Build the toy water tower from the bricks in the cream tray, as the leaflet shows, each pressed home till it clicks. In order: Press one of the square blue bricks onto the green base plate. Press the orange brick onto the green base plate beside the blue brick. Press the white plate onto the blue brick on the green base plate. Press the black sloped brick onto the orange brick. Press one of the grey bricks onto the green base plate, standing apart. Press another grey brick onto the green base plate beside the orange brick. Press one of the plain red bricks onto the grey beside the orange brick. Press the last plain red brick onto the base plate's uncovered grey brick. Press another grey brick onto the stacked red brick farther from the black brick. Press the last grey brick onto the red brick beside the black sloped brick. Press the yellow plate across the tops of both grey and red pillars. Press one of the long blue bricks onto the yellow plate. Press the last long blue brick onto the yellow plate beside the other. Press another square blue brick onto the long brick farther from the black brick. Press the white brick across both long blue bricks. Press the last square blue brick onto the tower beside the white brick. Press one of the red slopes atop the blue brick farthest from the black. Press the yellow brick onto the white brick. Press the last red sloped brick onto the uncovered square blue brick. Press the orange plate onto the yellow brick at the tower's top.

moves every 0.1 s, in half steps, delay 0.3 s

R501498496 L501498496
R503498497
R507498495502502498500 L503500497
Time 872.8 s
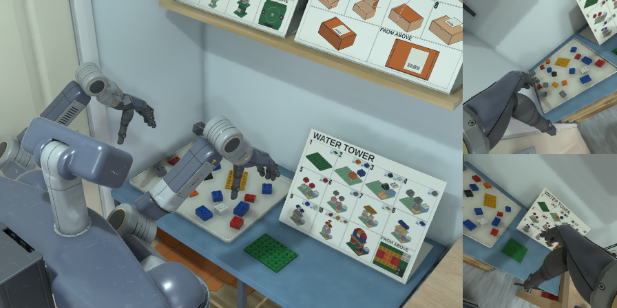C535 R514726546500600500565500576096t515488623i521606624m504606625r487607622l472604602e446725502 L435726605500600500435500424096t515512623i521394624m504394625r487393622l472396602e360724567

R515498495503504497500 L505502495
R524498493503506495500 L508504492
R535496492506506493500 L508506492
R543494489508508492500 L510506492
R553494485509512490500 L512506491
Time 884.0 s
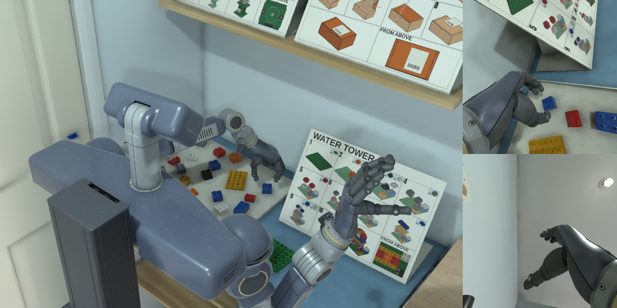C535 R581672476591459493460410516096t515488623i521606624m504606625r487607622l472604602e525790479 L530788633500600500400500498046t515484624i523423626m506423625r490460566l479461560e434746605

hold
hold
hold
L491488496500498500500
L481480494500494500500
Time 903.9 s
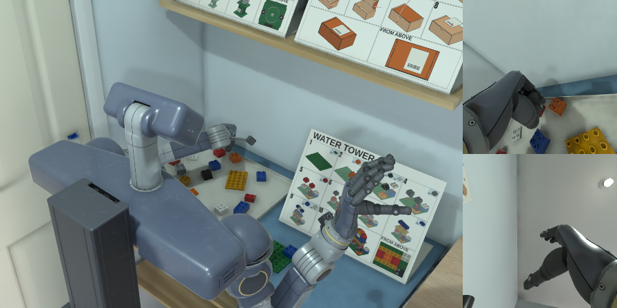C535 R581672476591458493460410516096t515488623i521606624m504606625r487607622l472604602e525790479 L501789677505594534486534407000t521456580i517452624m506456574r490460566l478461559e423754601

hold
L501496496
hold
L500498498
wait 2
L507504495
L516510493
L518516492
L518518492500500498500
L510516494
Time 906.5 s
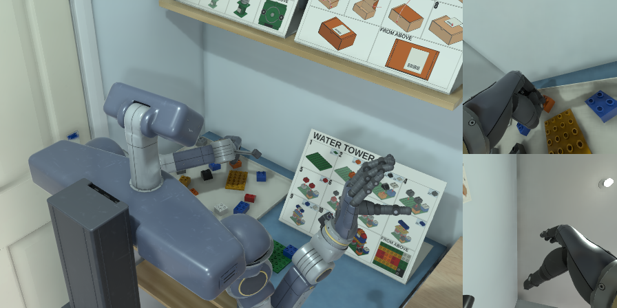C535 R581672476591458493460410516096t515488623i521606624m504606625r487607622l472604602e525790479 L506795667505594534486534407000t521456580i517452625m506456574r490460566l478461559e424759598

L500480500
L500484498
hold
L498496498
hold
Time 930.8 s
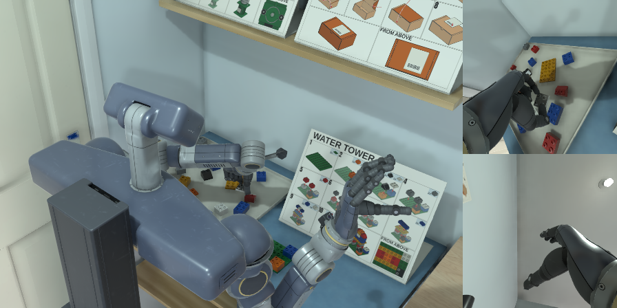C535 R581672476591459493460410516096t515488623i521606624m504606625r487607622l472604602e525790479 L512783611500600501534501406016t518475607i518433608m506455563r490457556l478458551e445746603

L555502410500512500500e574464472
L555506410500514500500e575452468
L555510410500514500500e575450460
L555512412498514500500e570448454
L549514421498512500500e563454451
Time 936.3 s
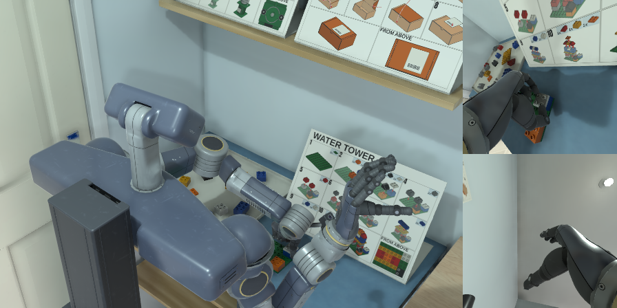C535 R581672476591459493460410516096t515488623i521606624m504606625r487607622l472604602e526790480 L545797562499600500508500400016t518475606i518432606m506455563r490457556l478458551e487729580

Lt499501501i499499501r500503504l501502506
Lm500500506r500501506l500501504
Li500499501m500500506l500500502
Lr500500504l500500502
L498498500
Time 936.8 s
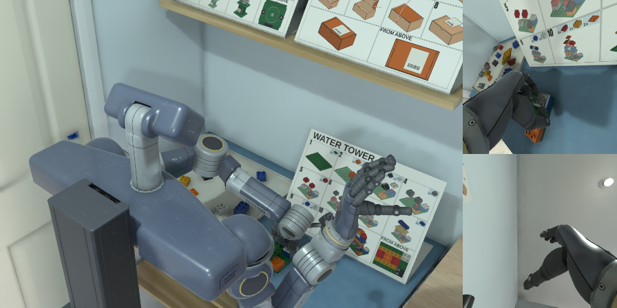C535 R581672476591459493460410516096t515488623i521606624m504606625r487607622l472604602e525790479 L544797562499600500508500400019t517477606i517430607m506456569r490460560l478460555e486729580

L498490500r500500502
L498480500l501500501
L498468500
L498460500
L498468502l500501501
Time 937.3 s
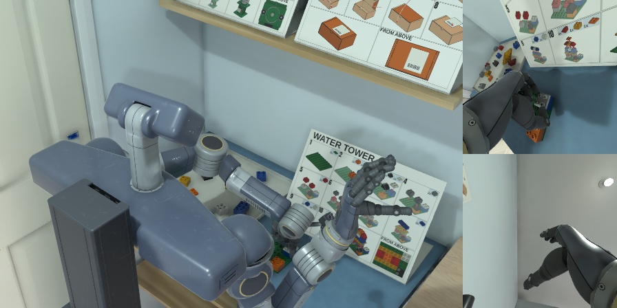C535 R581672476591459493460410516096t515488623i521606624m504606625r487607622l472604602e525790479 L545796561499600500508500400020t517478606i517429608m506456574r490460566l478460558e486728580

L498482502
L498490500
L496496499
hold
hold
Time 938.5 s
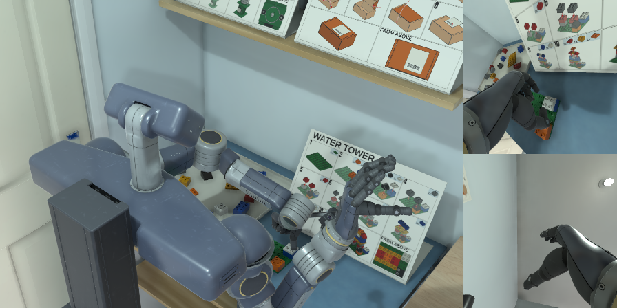C535 R581672476591459493460410516096t515488623i521606624m504606625r487607622l472604602e525790479 L544788562499600500508500400026t517481612i517423616m506456583r490460566l479461559e486725581

Lm502484499
Lt499502500
hold
hold
L498486502500502500500t500496501i500504501m500505500
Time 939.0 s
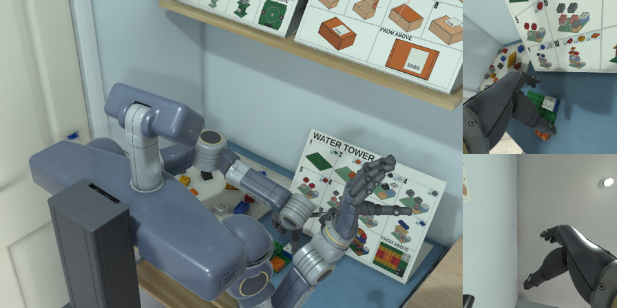C535 R581672476591459493460410516096t515488623i521606624m504606625r487607622l472604602e525790479 L544788562499600500508500400096t516512623i524395625m506397625r490460566l479461559e486725581

L499468504500506500500t500487502i500512501m500513501e496476507
L499448512500510500500t500486501i500513500m500513500e491464514
L497432524500514500500t500488500i500511499m500512500e478456524
L496426544500518500500t500494500i500511500m500512500
L496428565500522500500i500513500m500512500
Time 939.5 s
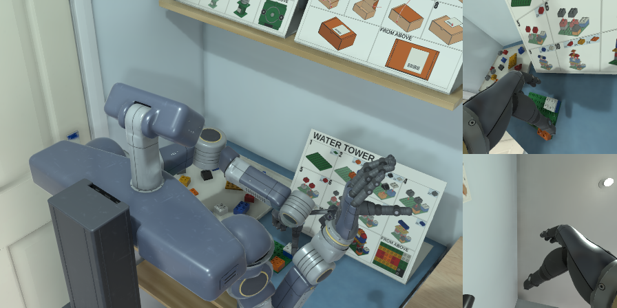C535 R581672476591459493460410516096t515488623i521606624m504606625r487607622l472604602e525790479 L545785562499600500506500400093t515508624i524401626m506400625r490460566l479461559e486722582

L490438580500524500500t500497498i500513500m500512500
L484452589500524498500t500490500i500505500m500505500
L477466593500524498500t500488500i500504500m500505500e422472552
L472476594500524500500t500494500i500500501m500501500
L466484595500524500500t500498500i500504500m500504500r500500499
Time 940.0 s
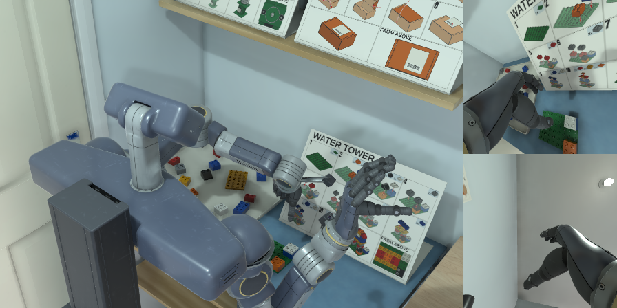C535 R581672476591459493460410516096t515488623i521606624m504606625r487607622l472604602e525790479 L544767576499600500488500401060t515496624i524422625m506420625r490460566l479461559e476711592

L460492594500524498500t500498500i500501500m500502500r499500500
L452500592500522500500t500497500i500502500e408504534
L447504588500522500500t500490499i500504499m500504499r500500498l500500499e410506527
L444510584500524500500t500498500i500500499m500501500r501500500l501500500e405512521
L439516580500524498500t500499500i500498500m500499500r500500501e402518515
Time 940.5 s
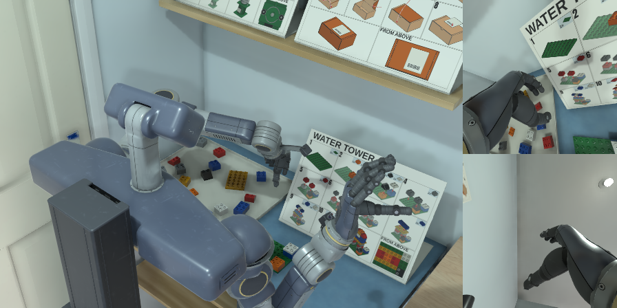C535 R581672476591459493460410516096t515488623i521606624m504606625r487607622l472604602e526790480 L536761603500600500465500406044t515485625i524426626m506425625r490460566l479461559e453708605

L434520575500524498500t500502500r500500501l500500501e406520507
L431524570500524500500e412522500
Re500500500 L428528566500522500500e415528495
L424530563500522500500e418532490
Re495498497 L422532556500524500500e422534484
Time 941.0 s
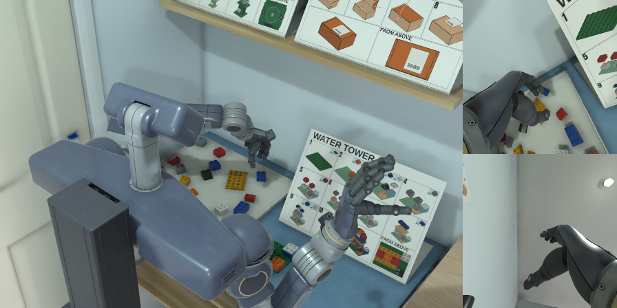C535 R581672476591458493460410516096t515488623i521606624m504606625r487607622l472604602e525790479 L520764626500600500445500417040t515481624i524426625m506426625r490460566l479461559e426711610

L421538550500524500500e428534482
L420542545500524500500e430536476
L419546539500524500500e438542474
L427548531500524500500e450542474
L438548521500522500500
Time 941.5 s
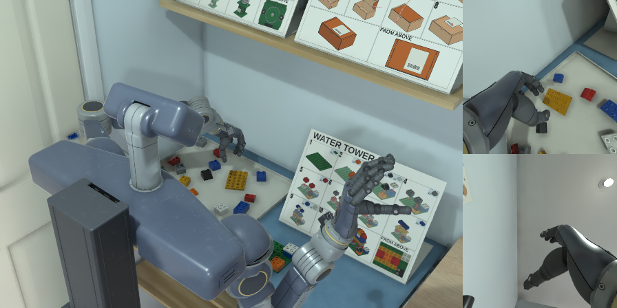C535 R581671476591458493460410516096t515488623i521606624m504606625r487607622l472604602e526790479 L499774643500600500428500431041t515481624i524425625m506425625r490460566l478461560e404719607

L456542513502518500500
L476534507502514500500
L490522500500510500500
L497512497
hold
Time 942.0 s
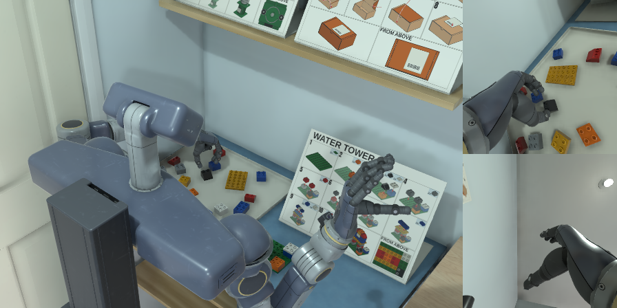C535 R581671476591458493460410516096t515488623i521606624m504606625r487607622l472604602e525790479 L481787651500600500415500448041t515481624i524425625m506425625r490460566l478461560e391731600

hold
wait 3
L501498496
hold
hold
L500498498500502500500
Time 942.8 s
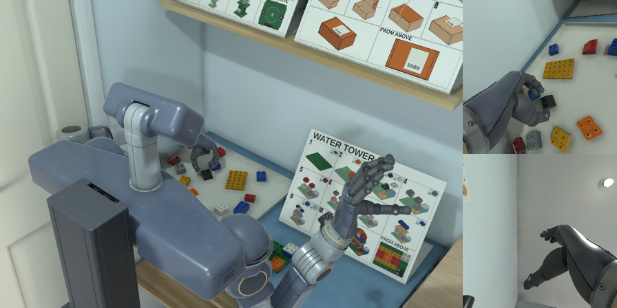C535 R581671476591458493460410516096t515488623i521606624m504606625r487607622l472604602e525790479 L480790651500600500413500451041t515481624i524425625m506425625r490460566l478461560e391733599

hold
hold
L504506499500508500500
L508514502502514500500
L506522501500510500500
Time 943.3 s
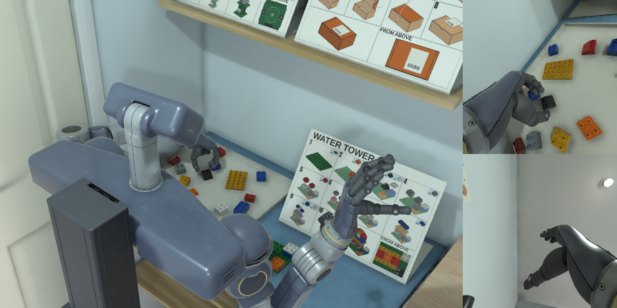C535 R581672476591458493460410516096t515488623i521606624m504606625r487607622l472604602e525790479 L480790651500600500412500452041t515481624i524425625m506425625r490460566l478461560e391734599

L500526500500504500500e508510502
L500524498
L500520498t500496500i500504500m500504500
L498514498t500495500i500505500
L498506498i500505500m500505500
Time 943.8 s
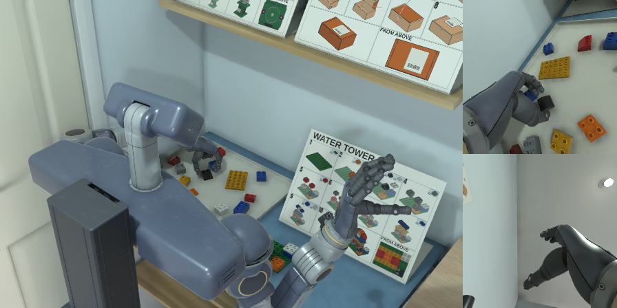C535 R581672476591458493460410516096t515488623i521606624m504606625r487607622l472604602e525790479 L481795652500600500409500459041t515481624i524425625m506425625r490460566l478461560e393736600

L500502498t500496500i500505500m500505500
Lt500497500i500505500m500505500
Lt500501500i500505500m500502500
Lt501488497i499506498m500505498r500500499l501500499
Lt502473491i498511496m500511495r500500497l501500497
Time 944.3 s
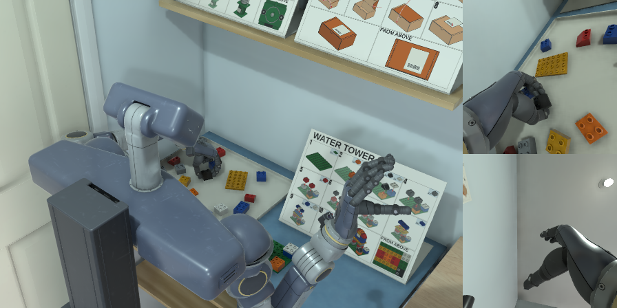C535 R581672476591458493460410516096t515488623i521606624m504606625r487607622l472604602e525790479 L481799652500600500409500459030t515476624i524431625m506431625r490460566l478461560e393738599

Lt504462485i498516494m499516493
Li498517494r500500497l501500497
L498498498i498518494m499517493r500500497l501500497
Lr500500497
Lr500500497l500500498e502524492
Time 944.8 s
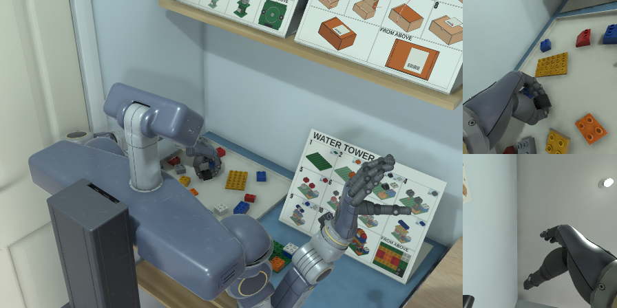C535 R581672476591458493460410516096t515488623i521606624m504606625r487607622l472604602e525790479 L481799652500600500409500459025t515474624i523433625m506433625r490460564l479461557e393738599

Lr500500497l500500498e509550486
Le514560483
Le519558482
Lr499499498l500499499e523556481
Le527554481
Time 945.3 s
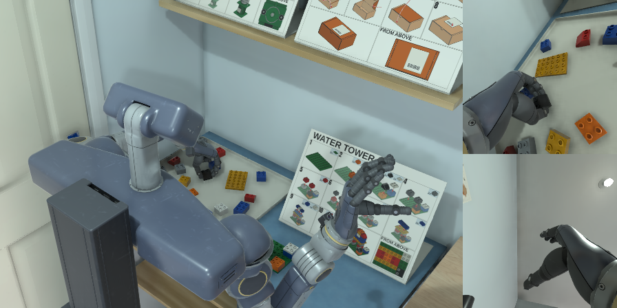C535 R581672476591458493460410516096t515488623i521606624m504606625r487607622l472604602e525790479 L481799652500600500409500459025t515474624i523433625m506433625r491460559l479461554e394744598

Le529550482
Lr500498499l500499499
hold
hold
hold
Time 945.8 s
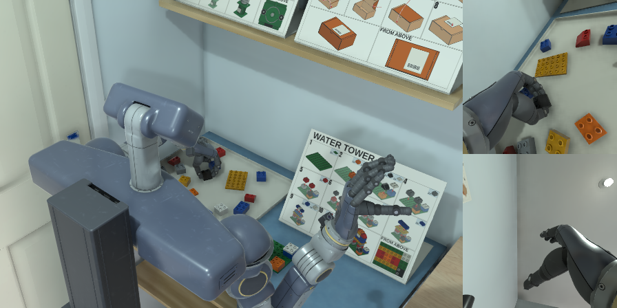C535 R581672476591459493460410516096t515488623i521606624m504606625r487607622l472604602e525790479 L481799652500600500409500459025t515474624i523433625m506433625r490459557l479460552e400759592

hold
L500484498
L501468494
L512456476500498500500
L523452454500496500500
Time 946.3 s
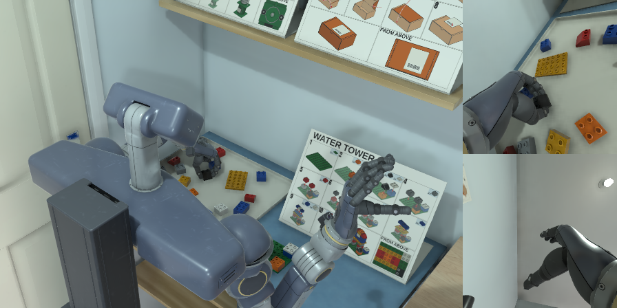C535 R581671476591458493460410516096t515488623i521606624m504606625r487607622l472604602e525790479 L481799652500600500409500459025t515474624i523433625m506433625r490458556l478459551e400760592

L534456430500492500500
L544466414500490500500
L548474406500490500500
L548478404500490500500
L550482405500488500500e529504509
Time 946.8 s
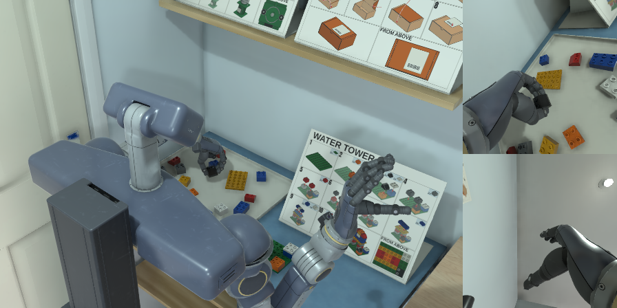C535 R581671476591458493460410516096t515488623i521606624m504606625r487607622l472604602e525790479 L487787640500600500411500454025t515474624i523433625m506433625r490458556l478459551e400758592

L550486405498488502500e536502512
L550488405498488500500e546504513
L551490403500488500500
L549494402500490500500
L549496402500490500500
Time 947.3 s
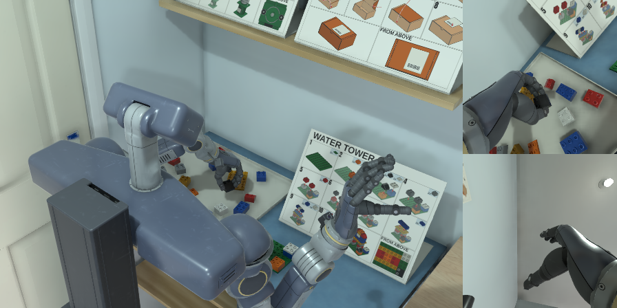C535 R581672476591459493460410516096t515488623i521606624m504606625r487607622l472604602e525790479 L501782614500600500416500445025t515474624i523433625m506433625r490458556l478459551e406761593

L548496404500488500500e584498511
L548498404498488500500e591494506
L548502404500488500500e597496496
L550504405500488500500e602496484
L548508404500490500500e602496474
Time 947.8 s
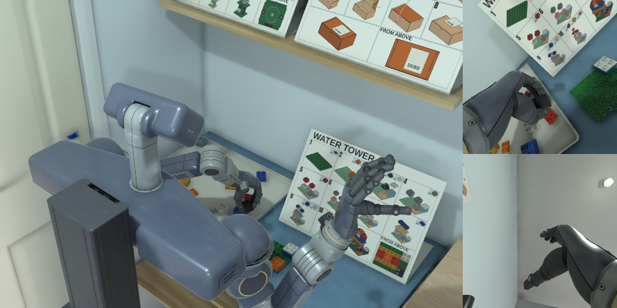C535 R581672476591459493460410516096t515488623i521606624m504606625r487607622l472604602e525790479 L515781588500600500423500436025t515474624i523433625m506433625r490458556l478459551e425762596

L548510406500490500500e598498467
L542514413500488500500e587500460
L535518426498488500500e571500459
L527522443498492500500
L520522459500494500500
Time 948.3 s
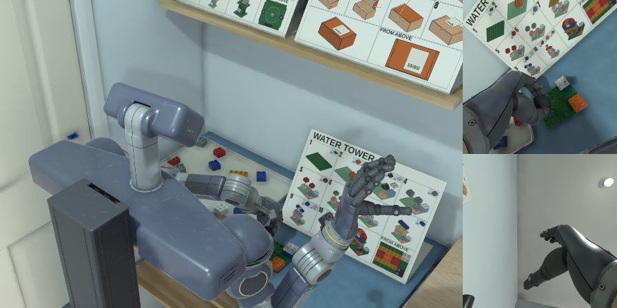C535 R581672476591459493460410516096t515488623i521606624m504606625r487607622l472604602e525790479 L529783562500600500430500428025t515474624i523433625m506433625r490458556l478459551e453761591

L510522476500494498500
L503520486
L501514496
L498508500
hold
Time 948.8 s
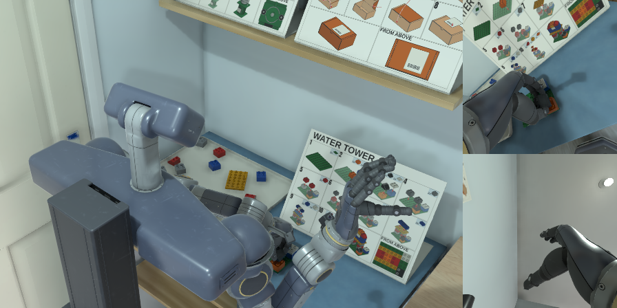C535 R581672476591459493460410516096t515488623i521606624m504606625r487607622l472604602e525790479 L536789550500600500436500423025t515474624i523433625m506433625r490458556l478459551e466762582

L498500500
hold
hold
Lt503465485r500499499l500499500
hold
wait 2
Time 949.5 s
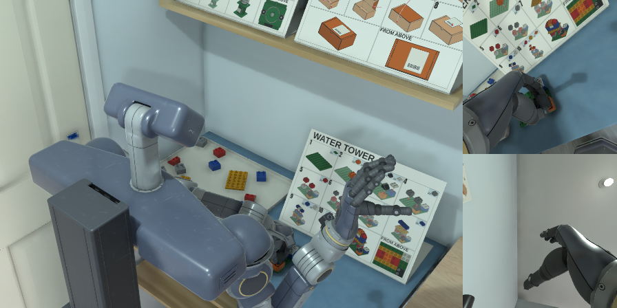C535 R581672476591459493460410516096t515488623i521606624m504606625r487607622l472604602e525790479 L536791549500600500436500423025t515474624i523433625m506433625r490458556l478459551e465763581

hold
L496500501
hold
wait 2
L496500499
L494502501500502500500
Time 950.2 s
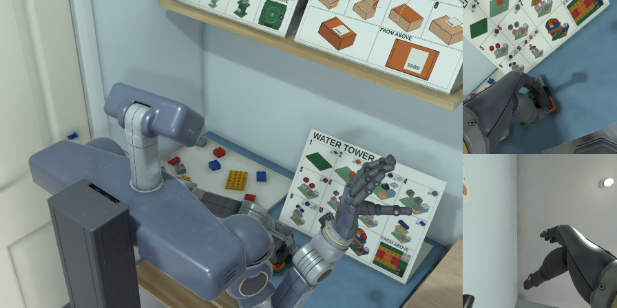C535 R581672476591459493460410516096t515488623i521606624m504606625r487607622l472604602e525790479 L536791549500600500436500423025t515474624i523433625m506433625r490457556l478458551e465764581

L496506501
L496508499
L496506499
L496502501
L496502499
L497504497
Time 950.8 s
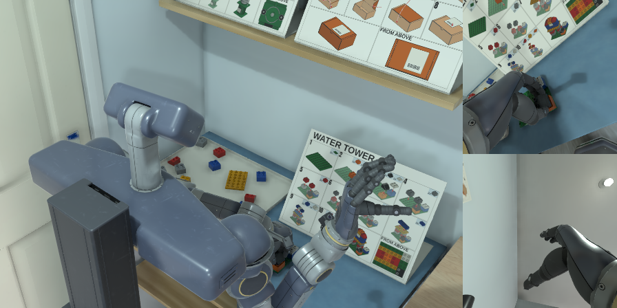C535 R581672476591459493460410516096t515488623i521606624m504606625r487607622l472604602e525790479 L535793550501600500435500424025t515473624i523433625m506433625r490457556l478458551e464764581

L499504496
L501504496
L500504500
hold
L498514502
L496524499
